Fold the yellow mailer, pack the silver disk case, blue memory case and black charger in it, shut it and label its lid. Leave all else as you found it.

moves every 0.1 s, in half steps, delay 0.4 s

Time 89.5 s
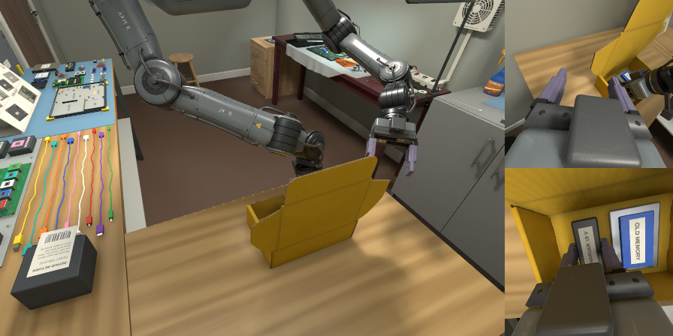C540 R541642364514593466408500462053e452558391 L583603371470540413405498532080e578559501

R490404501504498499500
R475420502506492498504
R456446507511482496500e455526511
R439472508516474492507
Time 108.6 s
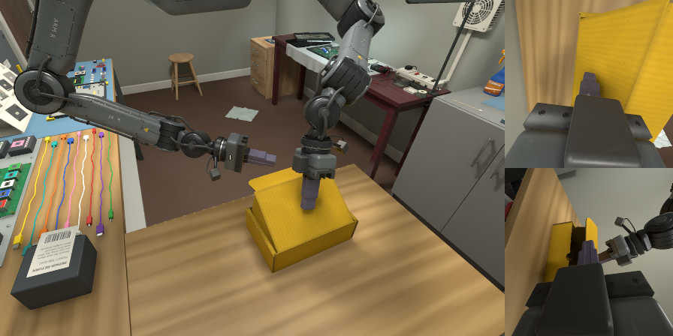C540 R517611390597514483514401498000e383564397 L533617354491590457464537586000e574540449

R511528475
R512524473
R511522471
R512518468
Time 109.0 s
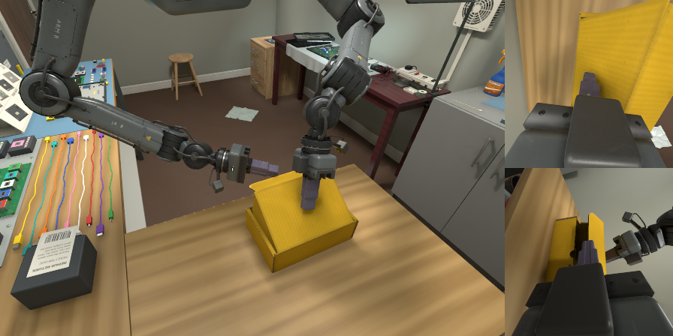C540 R519618385598514484514401498000e388565397 L533617354491590457464538586000e574540449

R513514470 L501506502
R509508482 L499510504
R503502497 L498514507
R498500505 L497516510
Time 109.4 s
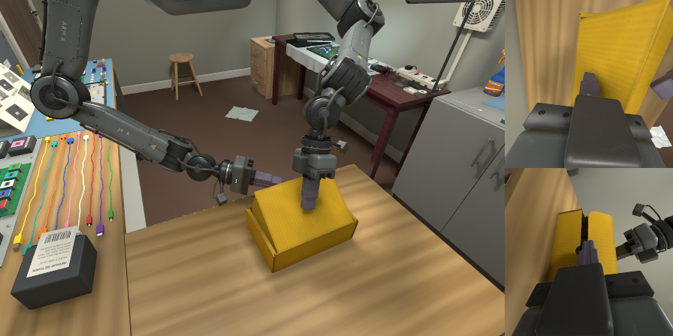C540 R521623380598514484514401498000e392567397 L533617354491590457464537586000e574540449

R496500508 L497516510
R498500505 L498512507
hold
hold
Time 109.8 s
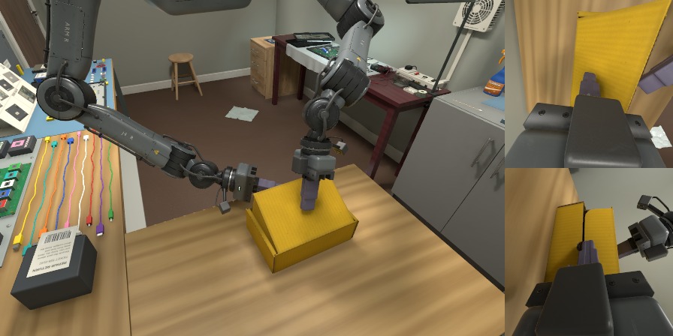C540 R523624376598514484514401498000e394567396 L532619355491590457464538586000e574541450

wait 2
R499502504
R500502506
hold
R499500503
hold
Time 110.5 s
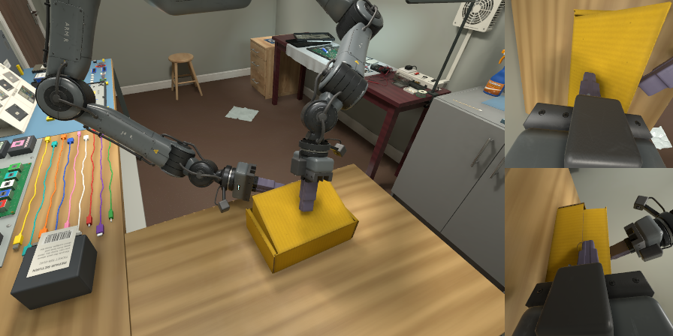C540 R522624377598514484514401498000e394567396 L532620356492590457465538586000e574541450

hold
R458490521499502496500 L498516507
R416480537497504492508 L497526510
R393482533495506491500e418472513 L497532510
R395482515495506491500 L498530507
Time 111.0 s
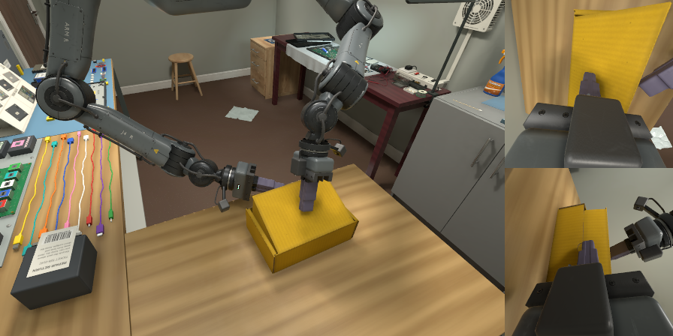C540 R522624377598514484514401498000e394567397 L532620356492590457465538586000e574541450

R394486498497506491500 L499526504
R390492489499508492508 L501522504503500501500
R391494484499512492500 L507496508505502515500
R393494484500514494500 L516466516508504529500
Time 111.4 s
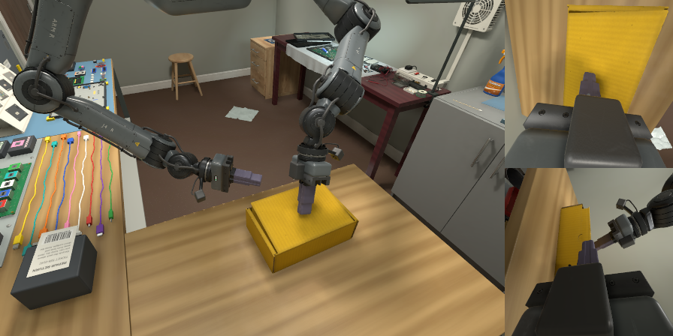C540 R502620383598508479509400500003e377562400 L532625357491590457465538586000e573543451

R394496486501514496500 L521450518508506535500
R393494484501516496505 L519444512508506535500
R390496481503520497500 L517444511508506535500
R390498483504524499500 L517448513508504535500
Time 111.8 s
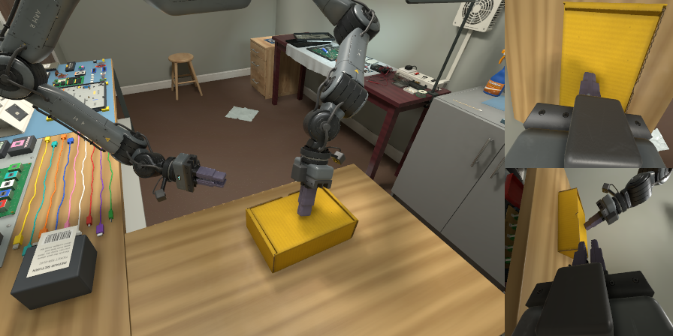C540 R477619380596503471504400500011e364554404 L533624359481590460462531587000e576543453

R392498482504528501500 L511468509505502521500
R390498481507530502505
R387498479508532504500e473472520
R389498479506534506500
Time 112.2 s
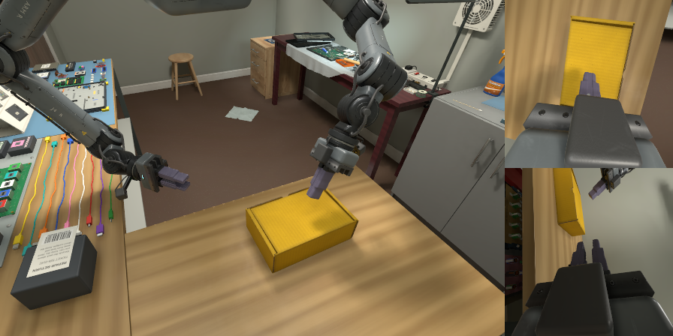C540 R452618377591502458502400498016e354547410 L537612362456583466459515590000e581539456

R393502478506536506500 L502500499
R397508476508538506505
R403514470508538506500e485490537
R409520463507536508500e488494540
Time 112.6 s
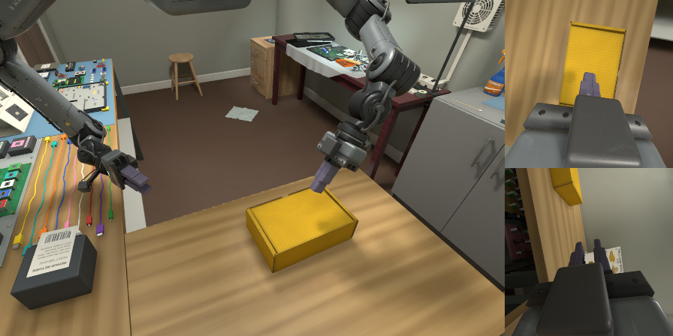C540 R427617372578508438504400492021e348541414 L538611362453582467459513590000e581538456

R413524462508536510500
R413526462508538510504
R416526463507538508500e498506526
R421524468507534508500
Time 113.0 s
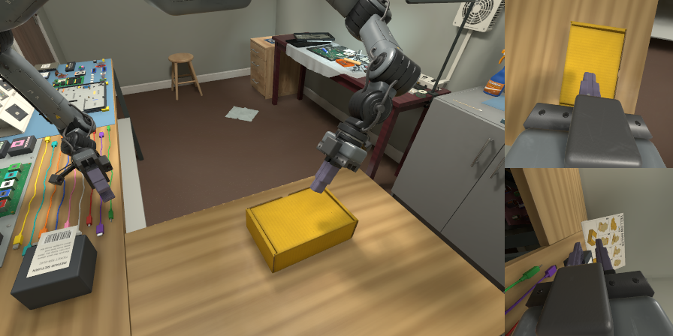C540 R408619367560515422505401486026e345538419 L538611362453582467459513590000e581538456

R451516481504522507500
hold
hold
hold
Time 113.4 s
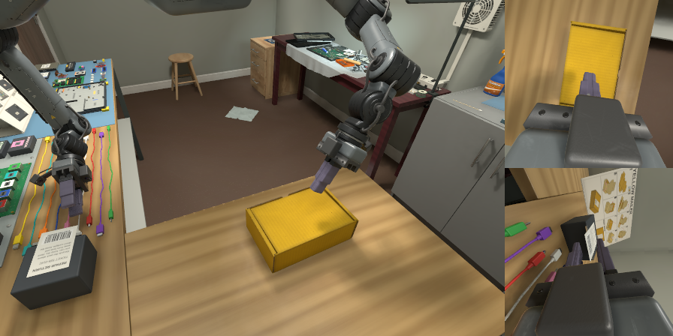C540 R387625358533524409507403478030e343538426 L538611362453582467459513590000e581538456

R500500500
hold
R501500497
hold
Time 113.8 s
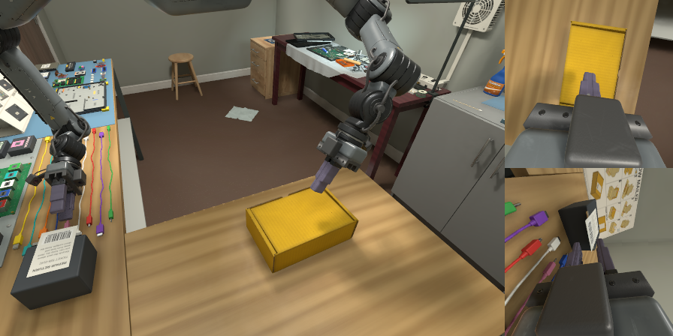C540 R385625357530524408508403477030e344538426 L538611362453582467459513590000e581538456

hold
hold
R510506467500500500497
R519510438
R521508438499500498500
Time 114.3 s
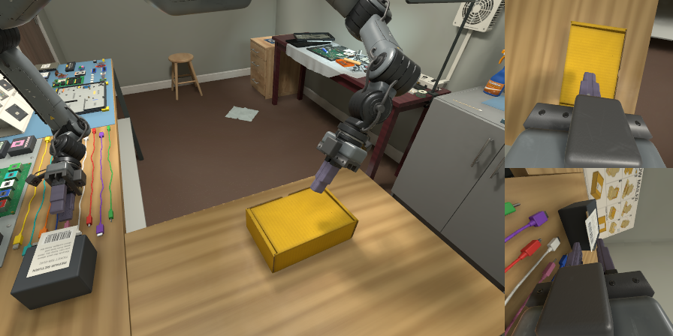C540 R385625357530524408508403477030e344538426 L538611362453582467459513590000e581538456

R515506459
R506502481
hold
hold
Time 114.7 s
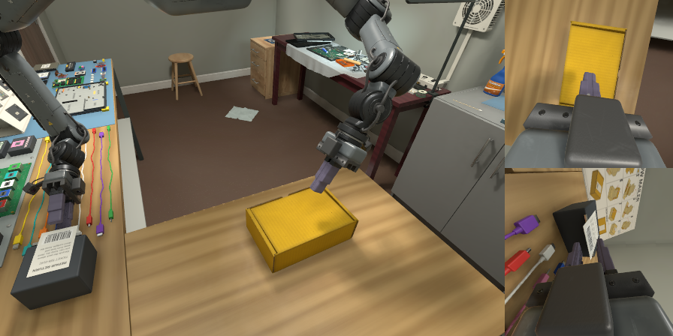C540 R388627348530524408508403477030e345540424 L538611362453582467459513590000e581538456

R501502502500500500491
hold
R500500500500500500492
hold
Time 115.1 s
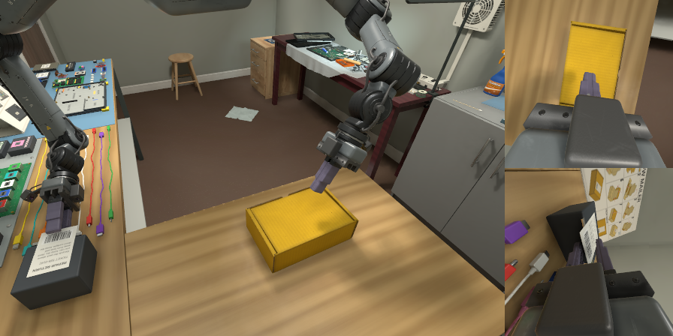C540 R389627344530524408507403477027e346542422 L538611362453582467459513590000e581538456

R500500500500500500496
hold
R501494502500500500497
R499456509
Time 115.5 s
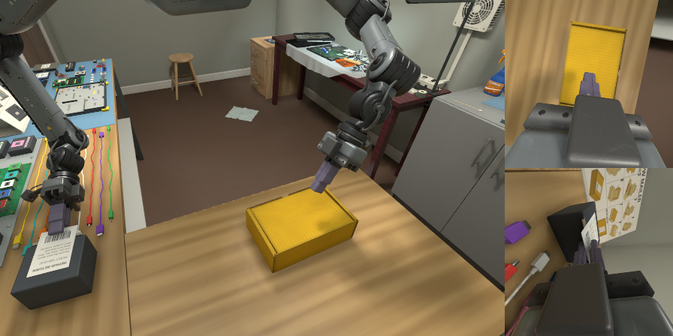C540 R389627344530524408507403477010e346542422 L538611362453582467459513590000e581538456

R500422519
R515418526
R543434526501502502500
R576464518
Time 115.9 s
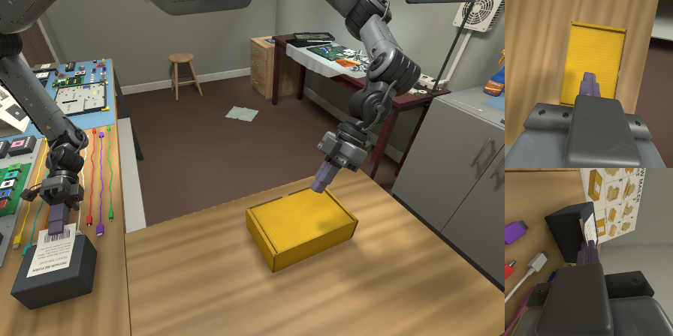C540 R389623345529524407507403477000e344538421 L538611362453582467459513590000e581538456

R597488507500502500500
R604496502500504500500e525558519
R605498504503504501500
R607500504
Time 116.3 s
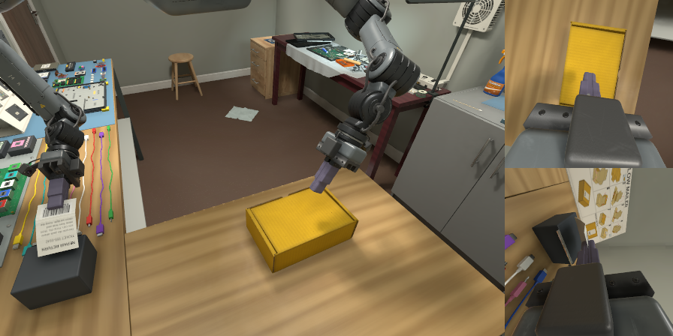C540 R395610350528525407508403476000e340528417 L538611362453582467459513590000e581538456

R606500502501500502500
R605498504
R605498504
R605500504
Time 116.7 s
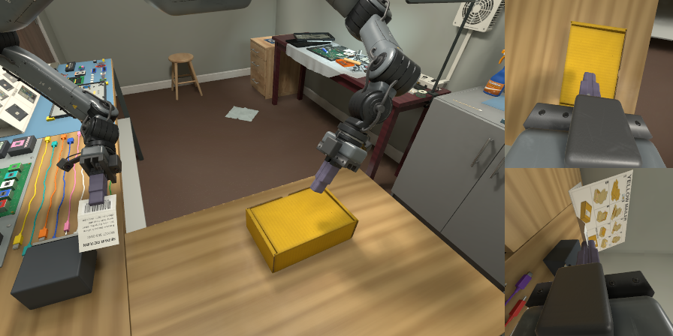C540 R418609351525526407508404475000e345540421 L538611362453582467459513590000e581538456

R605500504
R604498502502498499500e578556505
R607498504502496499500e580550500
R606498502500496500500e584546503
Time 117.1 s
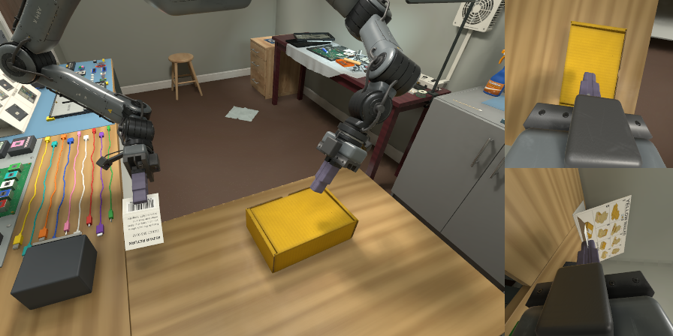C540 R445609351525527407509404475000e362560428 L538611362453582467459513590000e581538456

R605500504500496500500e586540504
R606500506500494500500
R606500508499492498500
R604504515499492498500
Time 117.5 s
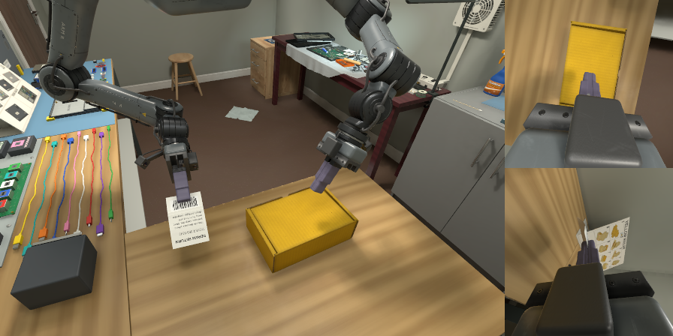C540 R469608352527527408509404475000e380572429 L538611362453582467459513590000e581538456

R603510524499492498500
R601514529499492498500
R600514533499492498500
R601514535499492498500
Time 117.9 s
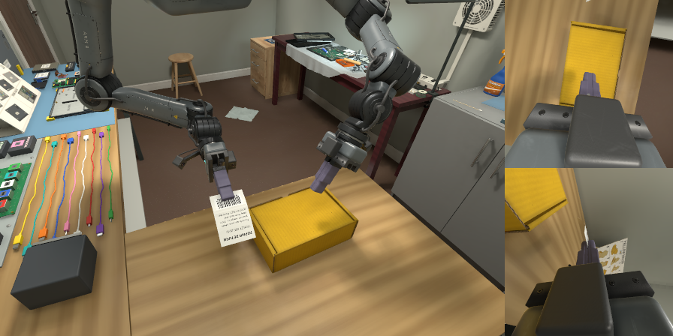C540 R493609354532526409510403476000e400578430 L538611362453582467459513590000e581538456

R594514533499492498500
R558508520
R516502505500498500500
hold
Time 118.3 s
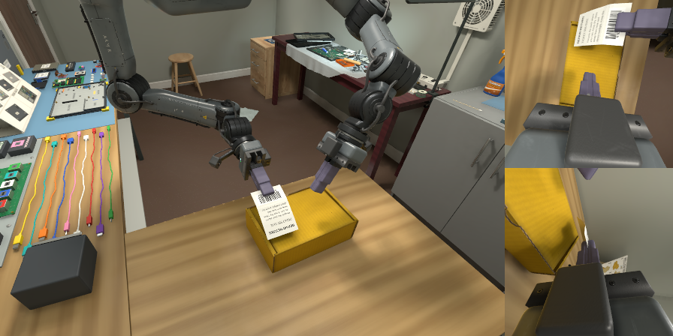C540 R516612361537525411510403477000e419580433 L538611362453582467459513590000e581538456

hold
hold
hold
R498516501 L473518484
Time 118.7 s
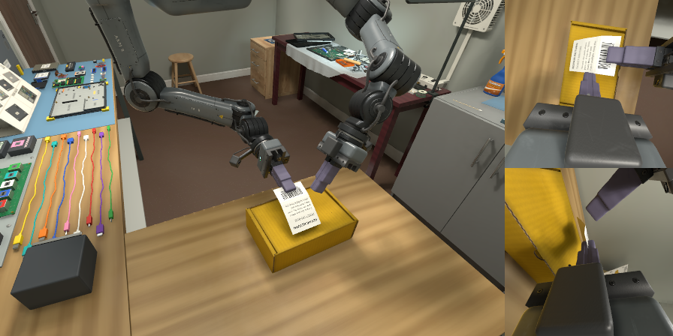C540 R523613363540524411510403478000e425580434 L538611362453582467459513590000e581538456

R499532503501500502500 L447534469
R496536506506500504500 L435540463499502503500
R495536510513500506500e499500498 L442538467
R495538510518500509500 L466538482
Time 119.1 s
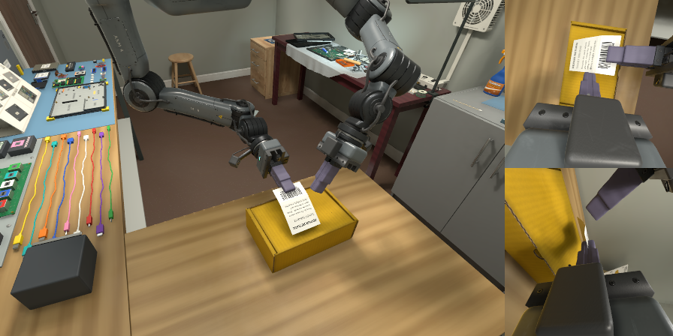C540 R524614363540524412510403478000e425580434 L536612361453582467459513590000e580539454

R496538506518500509500 L490538495
R499524504512500504500 L500538500
R501508502505500502512 L502534499
L500520500
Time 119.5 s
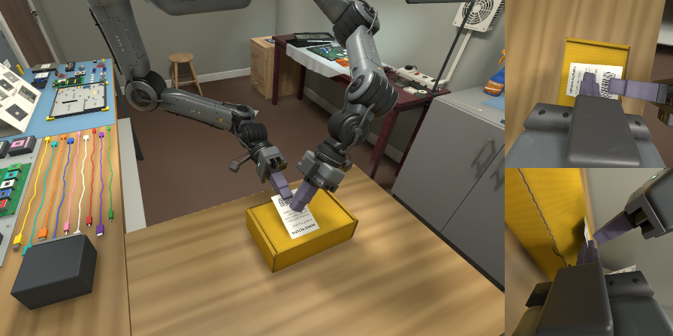C540 R522622365538533414514406470000e425580434 L524621354452581467460513591000e570542447

L501514502
hold
hold
hold
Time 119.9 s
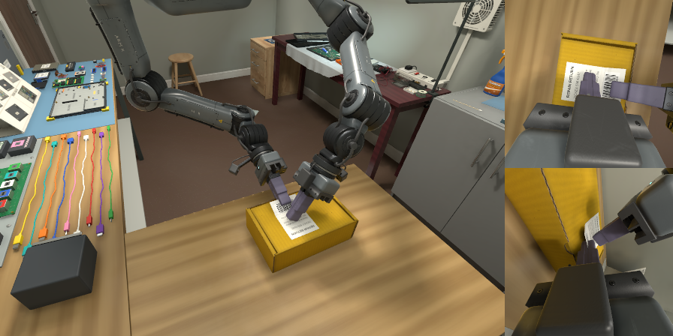C540 R522626365537539416517408464000e426580435 L524626354452581467460513591000e567544446

R498500511 L501512502
R485488537 L501500502
R467474564502500499521 L503490497
R440466554 L514486472
